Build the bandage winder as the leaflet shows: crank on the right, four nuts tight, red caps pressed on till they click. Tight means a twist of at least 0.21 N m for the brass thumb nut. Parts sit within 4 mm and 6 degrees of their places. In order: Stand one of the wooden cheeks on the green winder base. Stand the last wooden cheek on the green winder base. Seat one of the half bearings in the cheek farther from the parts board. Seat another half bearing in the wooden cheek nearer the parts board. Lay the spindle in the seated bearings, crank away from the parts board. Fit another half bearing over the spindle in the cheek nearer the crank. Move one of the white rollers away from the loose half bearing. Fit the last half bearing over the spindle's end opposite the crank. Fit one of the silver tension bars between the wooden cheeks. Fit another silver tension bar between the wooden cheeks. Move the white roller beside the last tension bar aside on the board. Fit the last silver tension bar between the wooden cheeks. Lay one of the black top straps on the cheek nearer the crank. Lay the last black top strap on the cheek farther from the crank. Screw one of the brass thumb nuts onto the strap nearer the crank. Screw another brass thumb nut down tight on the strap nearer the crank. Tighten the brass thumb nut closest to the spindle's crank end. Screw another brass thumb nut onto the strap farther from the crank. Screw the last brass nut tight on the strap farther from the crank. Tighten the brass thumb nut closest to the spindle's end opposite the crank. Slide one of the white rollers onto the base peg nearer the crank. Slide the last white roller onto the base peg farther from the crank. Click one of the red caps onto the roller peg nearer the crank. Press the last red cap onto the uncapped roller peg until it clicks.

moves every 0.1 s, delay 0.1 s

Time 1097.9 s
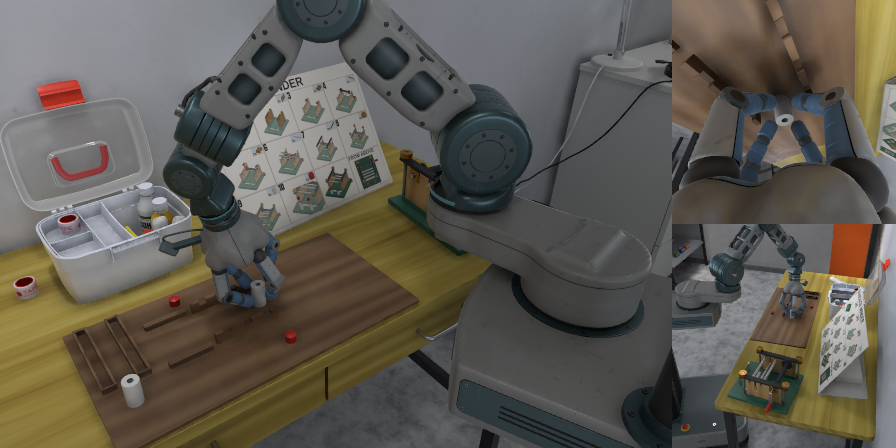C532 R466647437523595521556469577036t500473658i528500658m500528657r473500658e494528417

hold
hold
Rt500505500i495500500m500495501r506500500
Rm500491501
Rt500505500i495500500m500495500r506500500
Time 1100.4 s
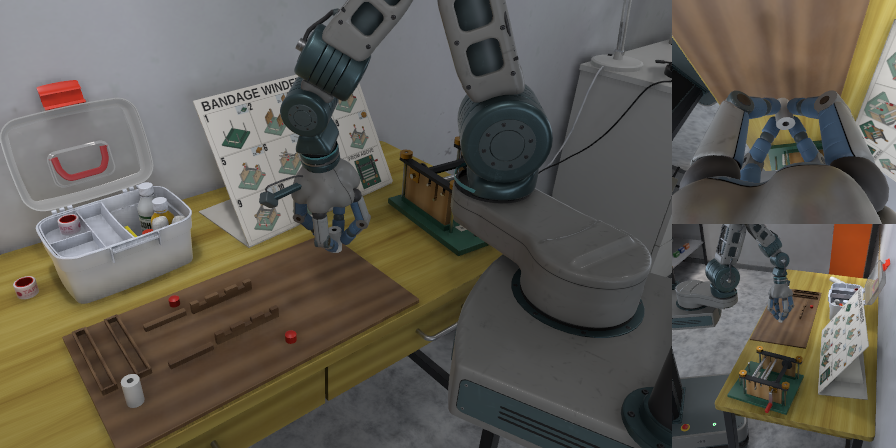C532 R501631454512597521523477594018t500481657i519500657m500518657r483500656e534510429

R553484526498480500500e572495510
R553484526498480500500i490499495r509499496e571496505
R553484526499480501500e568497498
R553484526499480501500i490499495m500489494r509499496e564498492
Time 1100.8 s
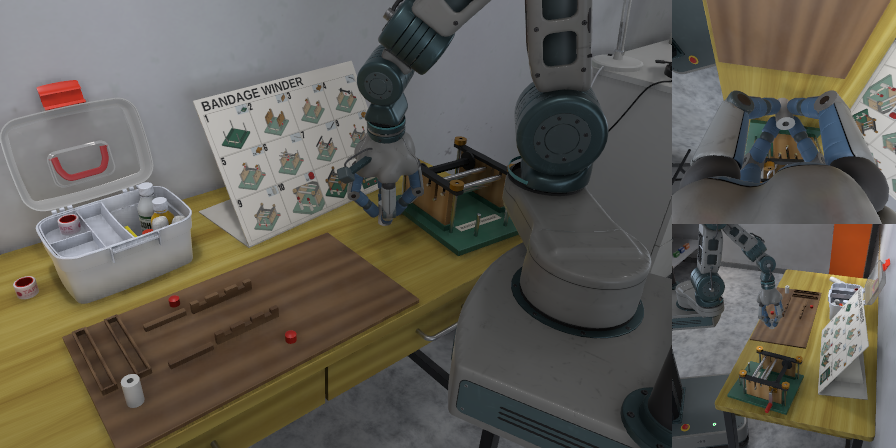C532 R524624465505598521494479598018t500481657i519500657m500518657r483500656e565507433

R553484526500480500500i490499496r509499496e558500487
R554484526500480500500i490499496r509499496e551499483
R553484526500481500500i490499496r509499496e543500481
R552483527501483501500i490499495r509499496
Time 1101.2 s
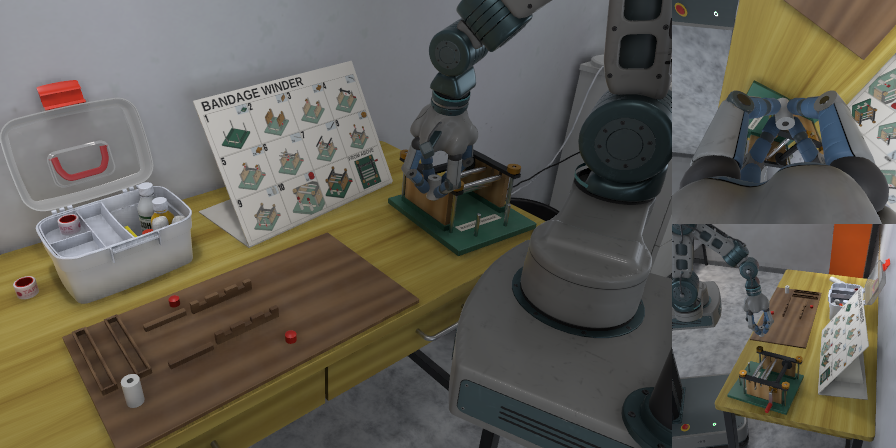C532 R547617476497598521465479591018t500481657i519500657m500518657r482500656e591507428

R553484527501484501500i490498495r509498496
R554485526501485500500i490498495r509498496
R552487526502486500500i490498495r509498496
R548498524502489500500i490498495r509498496
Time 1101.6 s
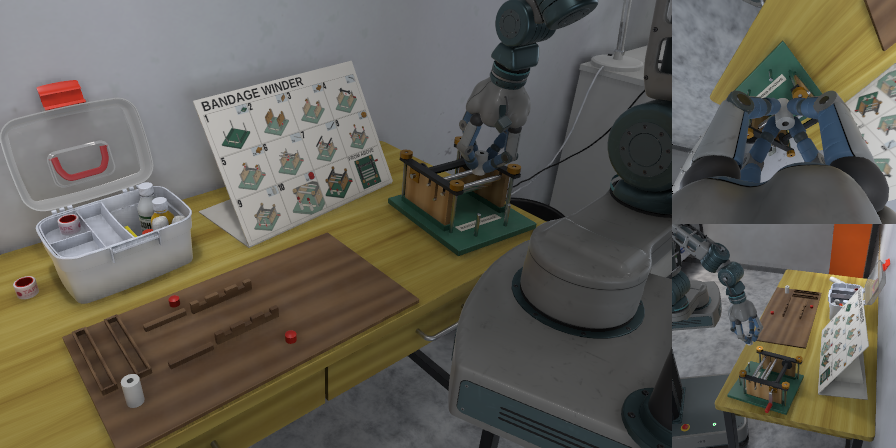C532 R569610487491597521444478580018t500481657i519500657m500518657r482500656e603507420

R541512520501492500500i490498496r509498496
R526528513i490498496r509498496
R512538507i490498495r509498496
R504541502i490498495r509498496
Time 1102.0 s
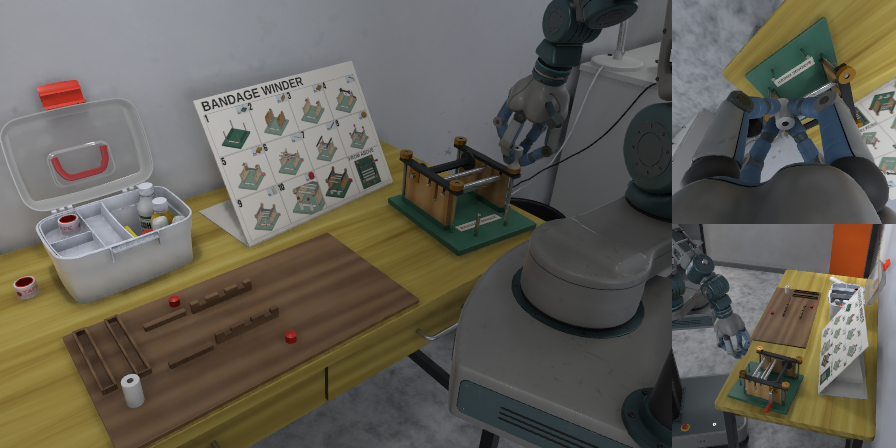C532 R586614495488597521435476572018t500481657i519500657m500518657r482500656e606508425

R500537500i490498495m500490495r509498496e497511525
R499528499i490498495r509498496
R500519499i490498495r509498496
R499510500i490498495r509498496
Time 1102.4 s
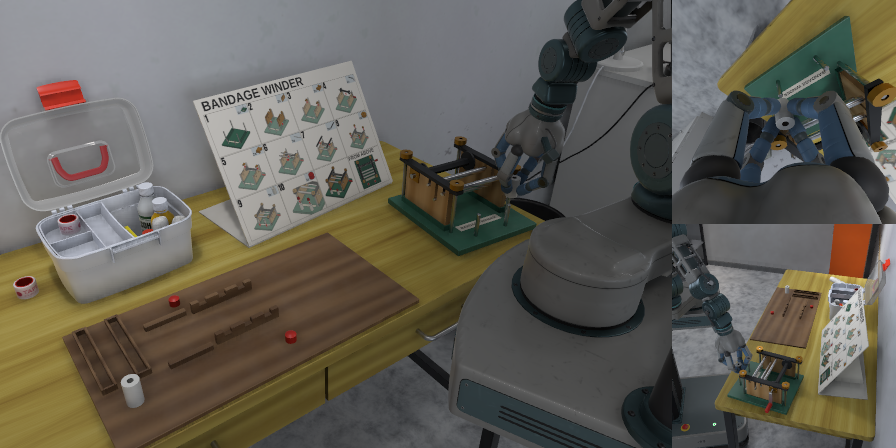C532 R587630496488597521435476572018t500481657i519500657m500518657r482500656e605512436

Ri490498495r509498496
Ri490498495r509498496
Ri490498495r509498496
Ri490498495r509498496
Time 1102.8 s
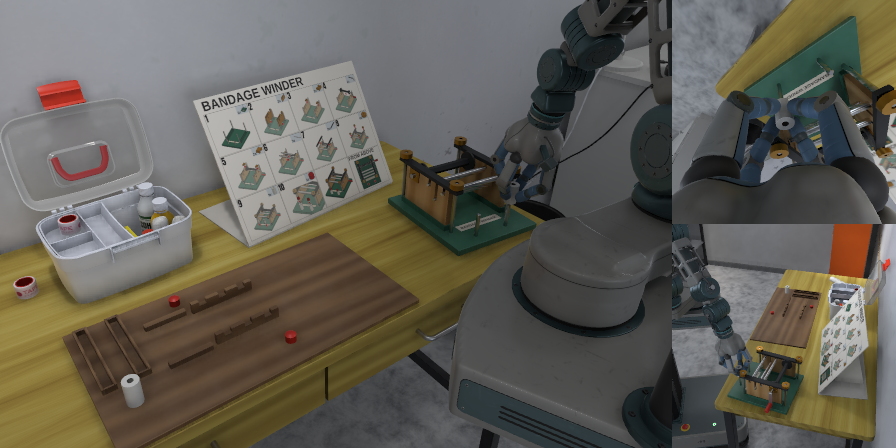C532 R587632496488597521435476572018t500481657i519500657m500518657r482500656e605513438

Ri490498495r509498496
Rt500507496i490498495r509498496
Ri490498495r509498496
Ri490498495r509498496
R500500499500499500500i490498495r509498496
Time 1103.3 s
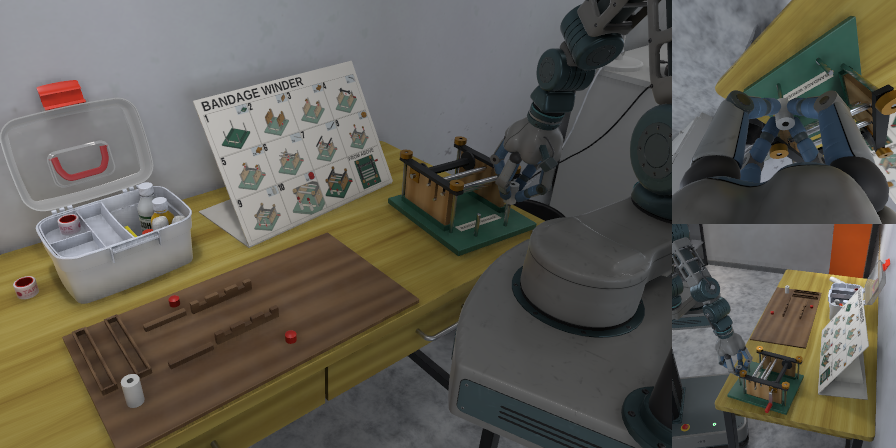C532 R587632496488597521435476572018t500481656i519500657m500518657r482500656e605513438

R500502500499499500500i490498495r509498496
R499505500498499500500i490497495r509497496
R499505500498500499500i490497495r509497496
R500504500i490497495r509497496
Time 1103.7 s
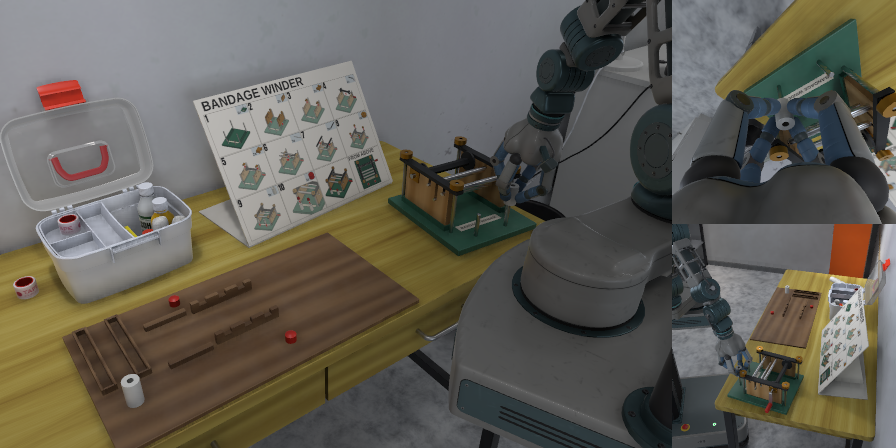C532 R587633496488597520434477572018t500481656i519500656m500518657r482500656e605513439

R500503500500500500500i490497495r509497496
Rt500507497i490497495r509497496
R500500500i490497495r509497496
Ri490497495r509497496
